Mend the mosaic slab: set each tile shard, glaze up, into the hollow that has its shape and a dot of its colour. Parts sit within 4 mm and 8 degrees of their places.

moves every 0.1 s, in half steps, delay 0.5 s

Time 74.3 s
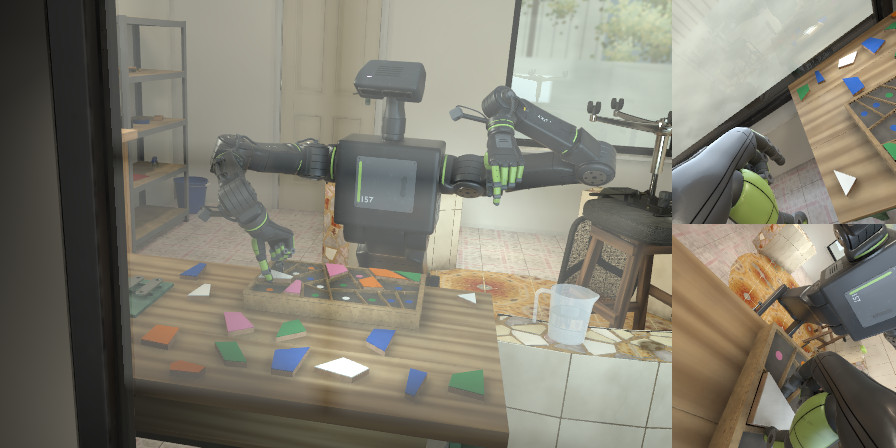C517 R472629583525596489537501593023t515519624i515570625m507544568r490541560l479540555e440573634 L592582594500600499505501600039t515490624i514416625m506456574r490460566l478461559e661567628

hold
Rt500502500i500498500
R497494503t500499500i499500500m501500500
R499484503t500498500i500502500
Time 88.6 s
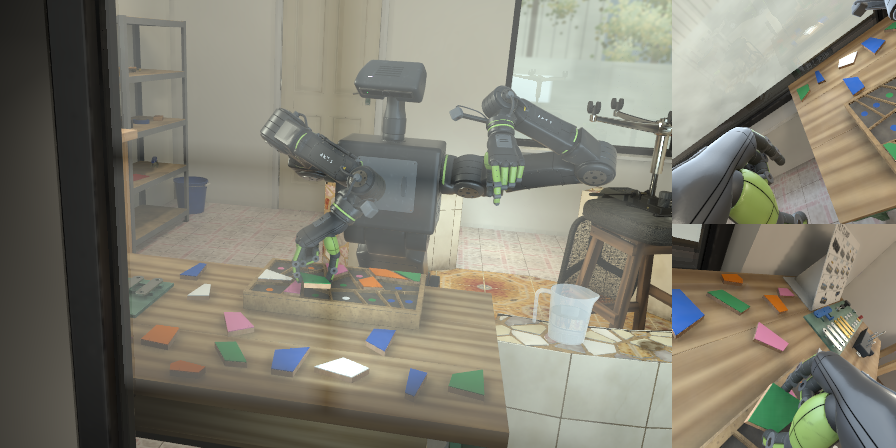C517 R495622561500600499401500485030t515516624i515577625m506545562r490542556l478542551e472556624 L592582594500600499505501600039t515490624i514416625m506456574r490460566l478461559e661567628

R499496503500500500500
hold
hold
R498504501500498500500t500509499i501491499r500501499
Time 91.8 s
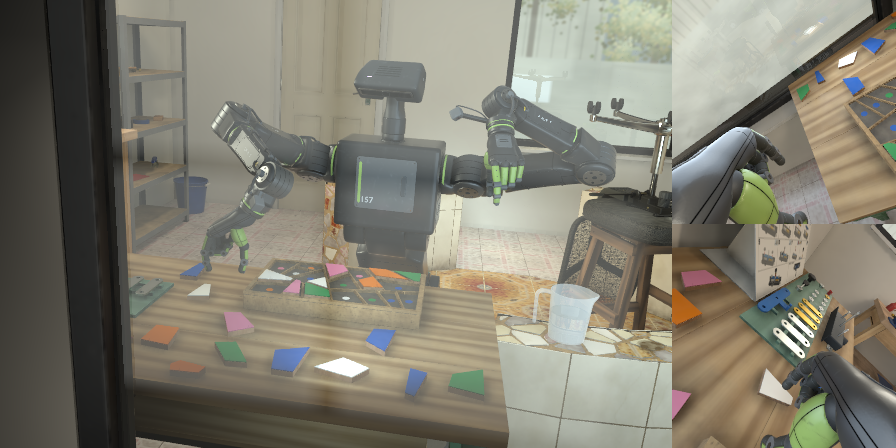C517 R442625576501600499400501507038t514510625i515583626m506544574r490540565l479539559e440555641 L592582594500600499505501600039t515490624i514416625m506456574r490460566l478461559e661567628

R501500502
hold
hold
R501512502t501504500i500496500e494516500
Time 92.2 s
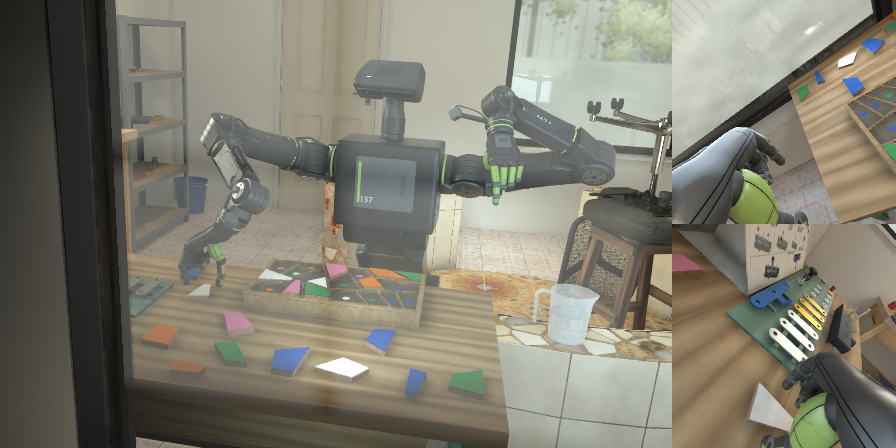C517 R432634578501600500400501508038t514510625i515583626m506544574r490540566l479539560e432562645 L592582594500600499505501600039t515490624i514416625m506456574r490460566l478461559e661567628

R501522502e490526502
R499518503i500496500e492522501
R501504502498500501500t500504500i500495500
R501498502i500495500
Rt500504500i500494500
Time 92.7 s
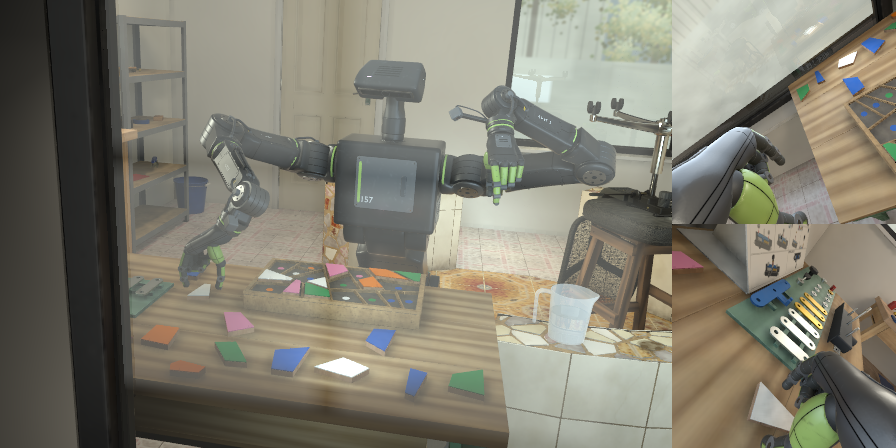C517 R432635578500600500400500508038t514510625i515583626m506544574r490540566l479539560e432563645 L592582594500600499505501600039t515490624i514416625m506456574r490460566l478461559e661567628

Rt500504500i500494500
Rt500504500i500494500
Rt500505500i500494500
Rt500505500i500494500
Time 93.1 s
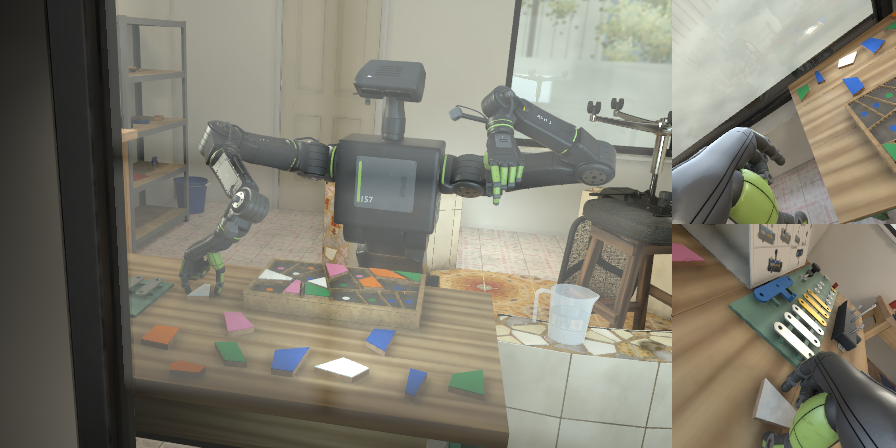C517 R432638578500600499400500508031t515514625i515578626m506544574r490540566l479539560e431567645 L592582594500600499505501600039t515490624i514416625m506456574r490460566l478461559e661567628

Rt500505500i500494500
Rt500501500i500498500
Rt500505499i500494498r500500499l500500499
Rt500509498i501490497m500500497r500500497l500500498
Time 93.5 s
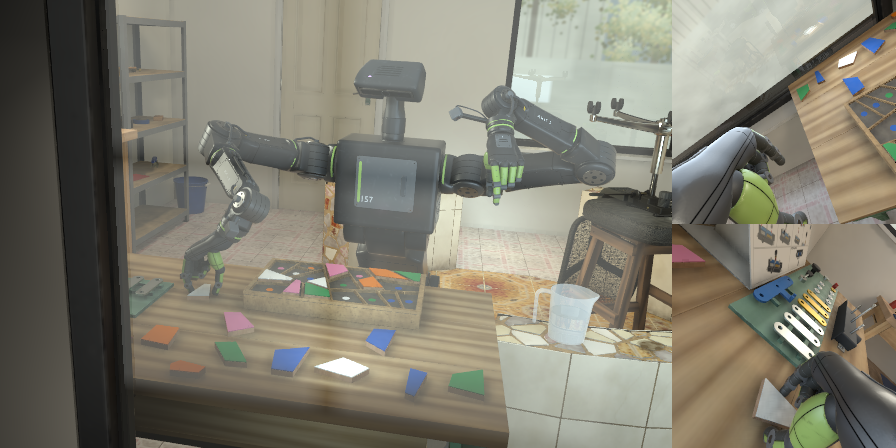C517 R432638578500600499400500508024t515518625i515572626m506544574r490540566l479539560e431567645 L592582594500600499505501600039t515490624i514416625m506456574r490460566l478461559e661567628

Rt500512498i501489497l501500497
R501494502t501513497i502489497m500500497r500500497
R503478503500496500500i502488497m500500497r500500497l501501497
R508460505500486500500m500500497
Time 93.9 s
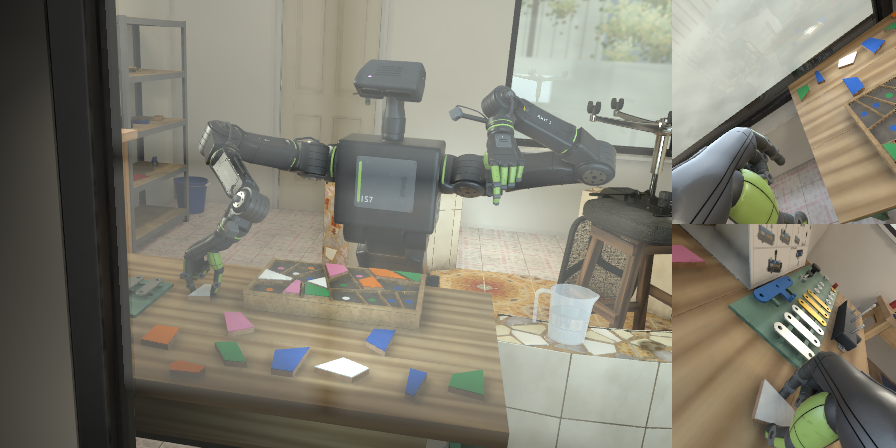C517 R432638578500600499400500508018t515522625i515567626m507544574r490540566l479539560e431567645 L592582594500600499505501600039t515490624i514416625m506456574r490460566l478461559e661567628

R525442510500462500500m500500497r500500497l500500498
R543432516499438498500m500500497r500500497l500500498
R555436520499420498500m500500497l500500498e473466562
R558450523500414500500m500500497r500501497l500501498e471476565
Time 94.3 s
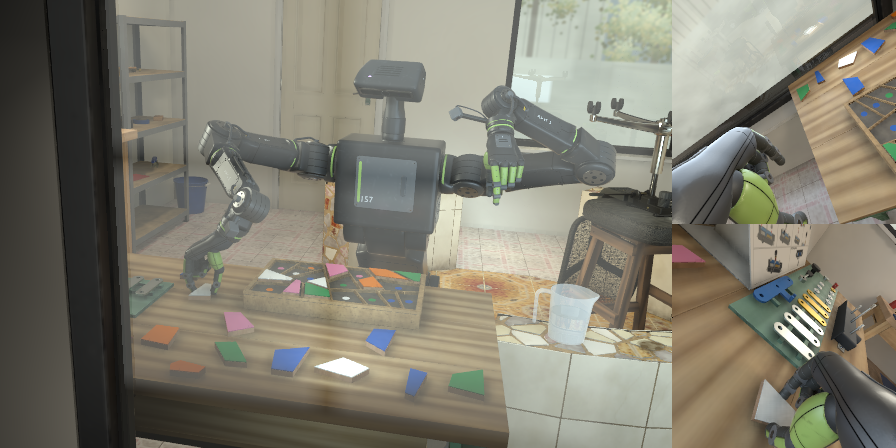C517 R432638578500600499400500508016t515523625i515566625m507544571r490540563l479539557e431567645 L592582594500600499505501600039t515490624i514416625m506456574r490460566l478461559e661567628

R560462522500412500500e472490560
R561470519500410500500m500501498l500501498e469502559
R561476519500410500500e470510557
R562482521499410498500m500501498r500501499l500501499e475516551
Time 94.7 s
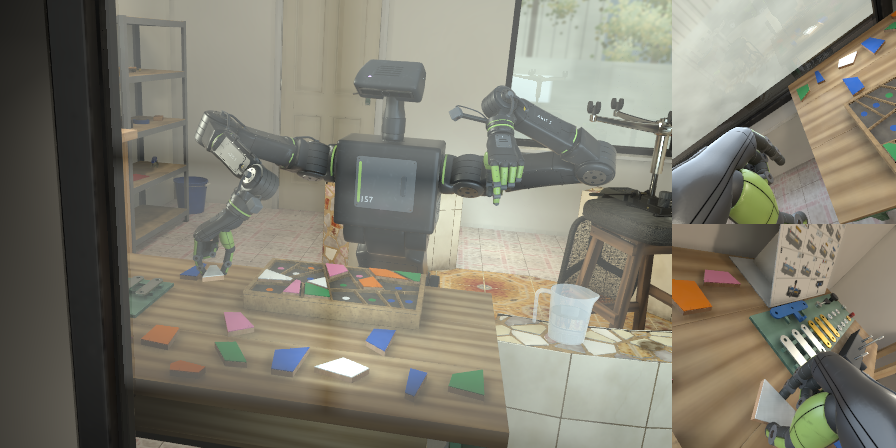C517 R439625581501600499403500474016t515523624i515566625m507544567r490540560l479539554e427562652 L592582594500600499505501600039t515490624i514416625m506456574r490460566l478461559e661567628

R562486521499410498500e478518543
R562490521500410500500e483518532
R562496521502410499500r500501499e488518520
R562502521502410499500e492520507
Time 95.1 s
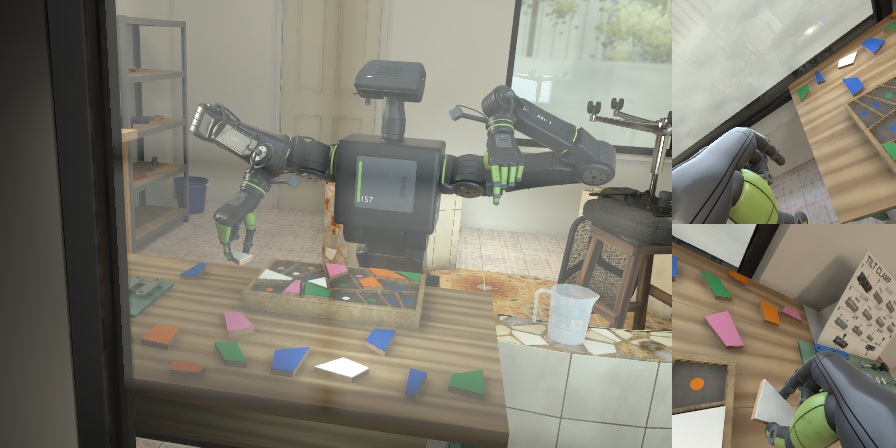C517 R452618585500600499440499420017t515523624i515566625m507544564r490541557l478541552e421559665 L592582594500600499505501600039t515490624i514416625m506456574r490460566l478461559e661567628

R559508520499412498500e497520493
R557516519499414498500
R549526515501426497500
R542536514502440499500
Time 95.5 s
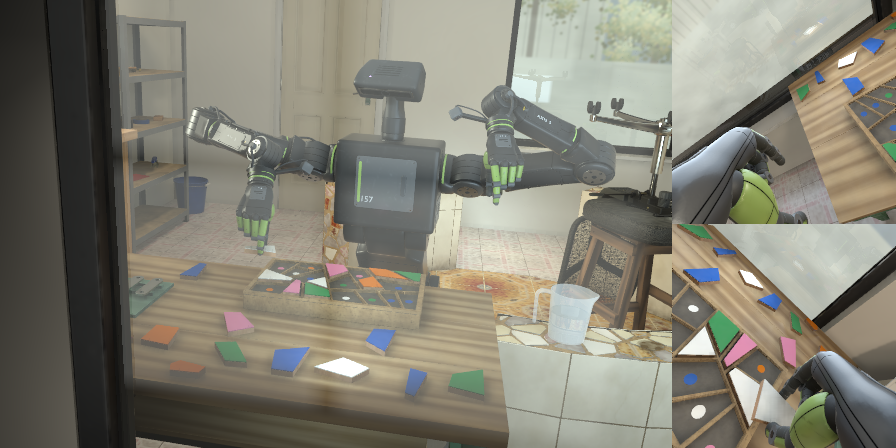C517 R465616590499600499503499400017t515523624i515566625m507545562r490542557l478541551e417562674 L592582594500600499505501600039t515490624i514416625m506456574r490460566l478461559e661567628

R525536510500462500500
R511530506500482500500
R503516503
hold
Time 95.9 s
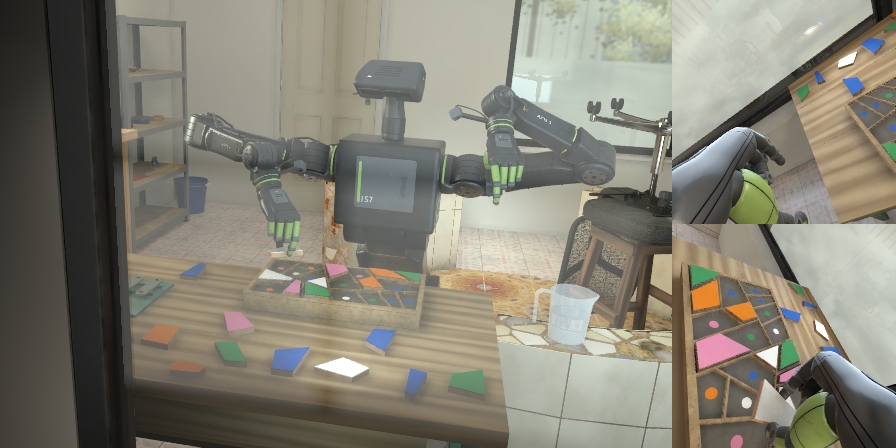C517 R478618594499600498562499422017t515523624i515566625m507545562r490542556l478541551e416566673 L592582594500600499505501600039t515490624i514416625m506456574r490460566l478461559e661567628

hold
hold
R501506502499502498500t501510498i501490497r499501500
R501514502499504498500t501508499i501492498m500500501
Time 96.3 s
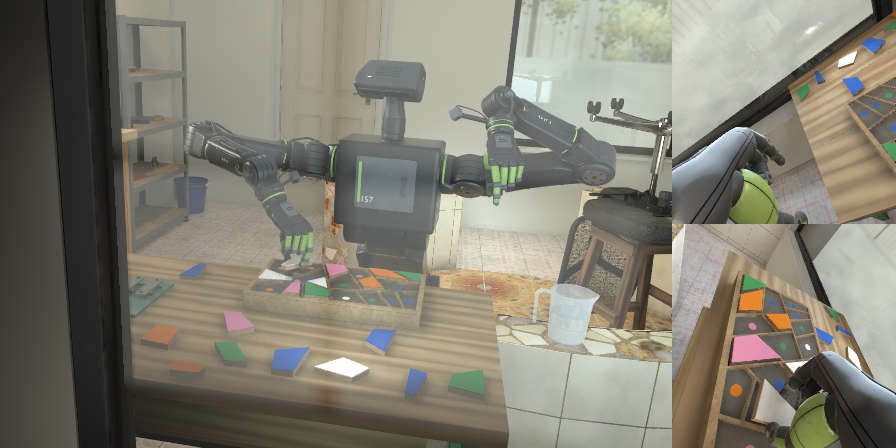C517 R483625595499600498579499438017t515523624i515566625m507545562r490542556l478541551e416571668 L592582594500600499505501600039t515490624i514416625m506456574r490460566l478461559e661567628

R501514502t501506499i501493499r500500501l501500501
R500508500t501505499i501494499m500499503r500499502
Rt500505499m500499503r500499503l501499502
Rt500505499i500495499m500499504l500499502
Rt500505499i500496499r500499502l500499503
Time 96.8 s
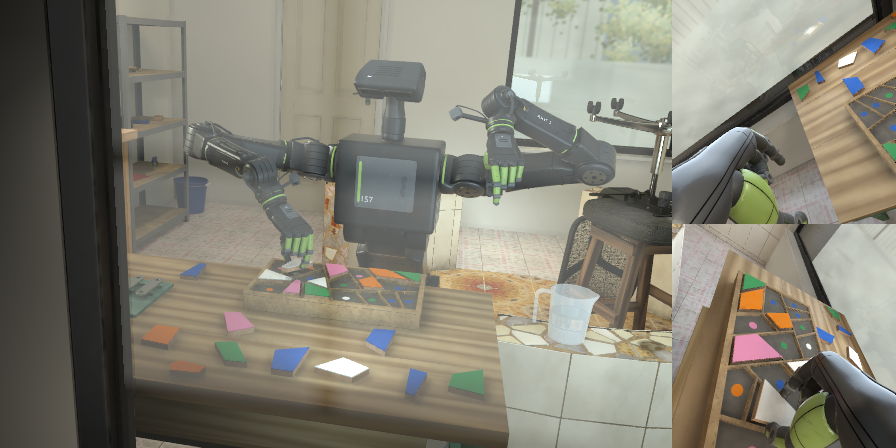C517 R483627595500600498578499438017t515523624i515566625m507545562r490543556l478541551e416571668 L592582594500600499505501600039t515490624i514416625m506456574r490460566l478461559e661567628

Rt500504499m500500503r500499502
Rt500503499i500497499
Rt500501500i500499500m500500499r500501500l500500499
R498494501t500499500i500501500r500501499
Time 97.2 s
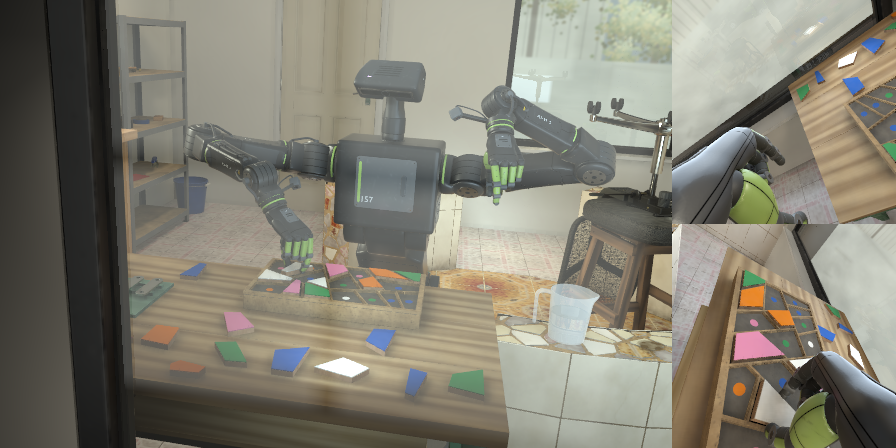C517 R483628595500600498578499437018t515522625i515566626m507544565r490542558l479541553e416572667 L592582594500600499505501600039t515490624i514416625m506456574r490460566l478461559e661567628

R500480500t500497500i500503500e503484501
R498464494498506501500t500495500i500505500r500500499
R488450475499530503500t500486500i500517500m500500502r500500502l500500502
R474448450501558502500t500490500i500515500m500500505r500498503l500500503
R464458428500580500500t500494500m499500506r500498504
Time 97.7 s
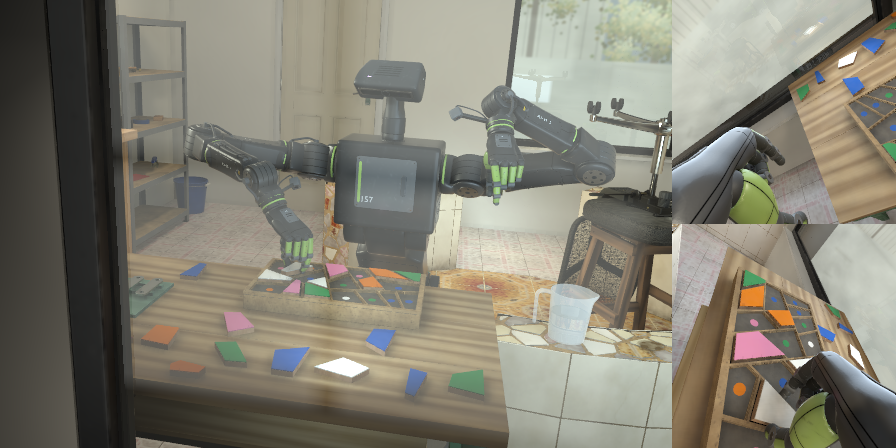C517 R483628595500600498578499437019t515521624i515567626m507544568r490541560l478540554e416572668 L592582594500600499505501600039t515490624i514416625m506456574r490460566l478461559e661567628

R457472418500592500500i500503500m499500505r500498503e533450464
R457486418500594500500r500500502l501500502e541452452
R460492419498592501500m500500502r500500502e548462441
R461502421498590501500e555472432
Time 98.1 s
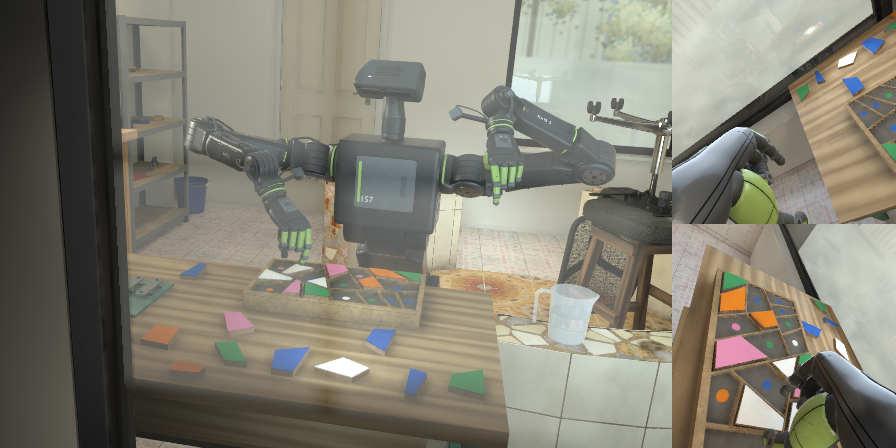C517 R481620591499600498567499426032t515513625i515577626m507544568r490542560l478540555e417568668 L592582594500600499505501600039t515490624i514416625m506456574r490460566l478461559e661567628

R459508422498590501500r500500502l500500501e563482424
R460518423498588501500l500499501e573494416
R460526423501586502500e580510413
R463534426501584502500e588526410
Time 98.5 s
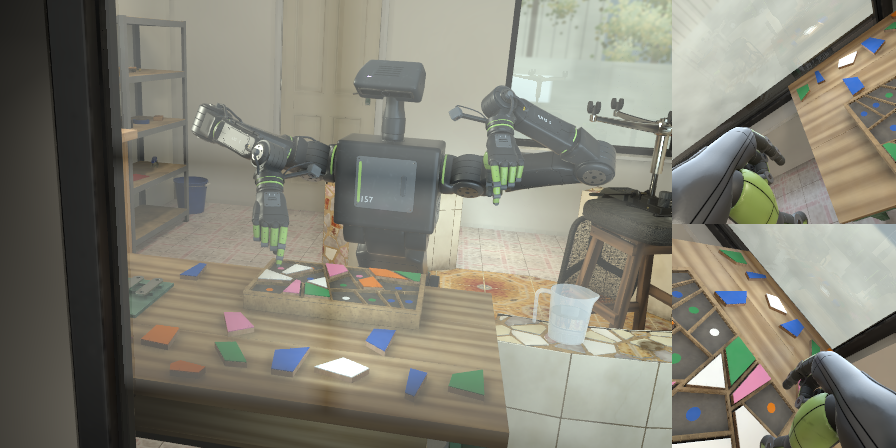C517 R473615574500600499508499400039t515510624i515584626m506543573r490540564l478540557e423558661 L592582594500600499505501600039t515490624i514416625m506456574r490460566l478461559e661567628

R465546432501580502500
R472554444499566503500
R480560460498548501500e559576443
R488552479500528500500
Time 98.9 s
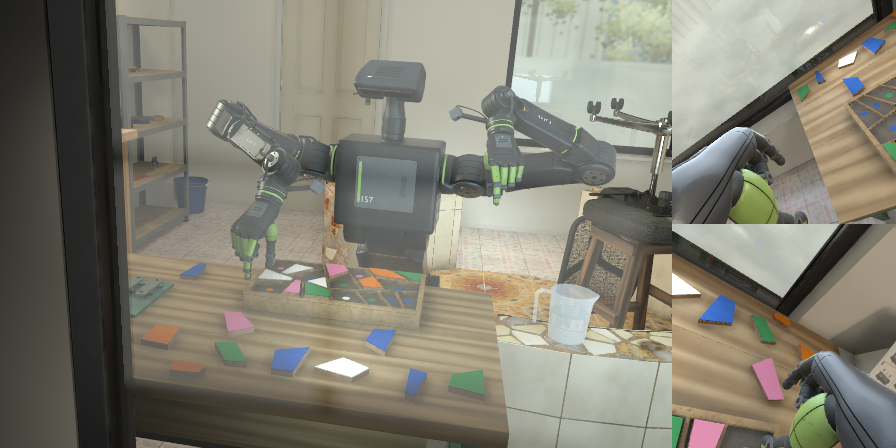C517 R464618557500600499446499416038t515510624i515584626m506543574r490540566l478539559e436554645 L592582594500600499505501600039t515490624i514416625m506456574r490460566l478461559e661567628

R492538495500514500500
R496518501
hold
hold
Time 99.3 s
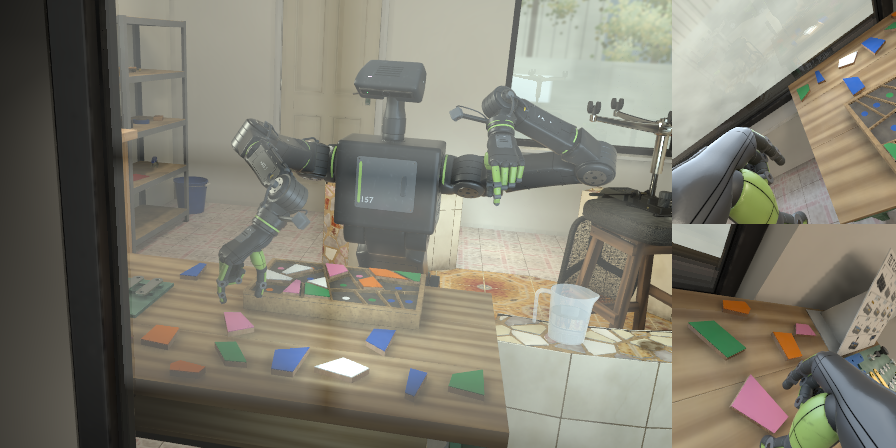C517 R458628542500600500411500455038t515510624i515584626m506543574r490540566l478539559e454563628 L592582594500600499505501600039t515490624i514416625m506456574r490460566l478461559e661567628

hold
R499512503t500504500i500496500
R500522504e493526498
R500518504t500504500
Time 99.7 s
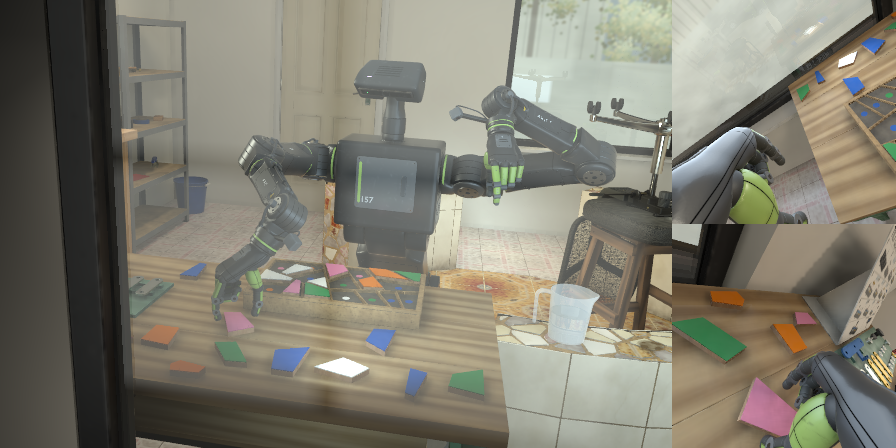C517 R456635540500600500407500464038t515510624i515584626m506543574r490540566l478539559e459572623 L592582594500600499505501600039t515490624i514416625m506456574r490460566l478461559e661567628

Rt500504500i500495500
Rt500504500i500495500
Ri500495500
Rt500504500i500493500
Rt500504500
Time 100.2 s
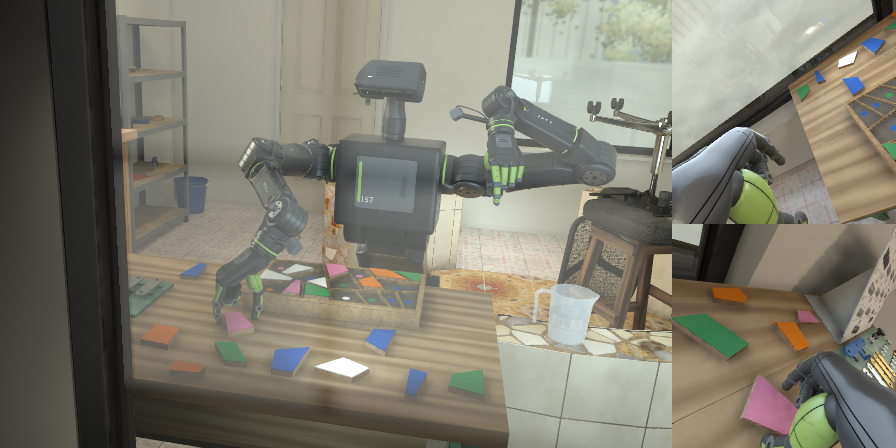C517 R457637540500600500407500464035t515512625i515581626m506543574r490540566l478539559e459574623 L592582594500600499505501600039t515490624i514416625m506456574r490460566l478461559e661567628

Rt500504500i500498500
Ri501495499r500500499
Rt500508499i501491498m500500497r500500498l501500498
R499496503500498500500t501511498i502486497r500500497
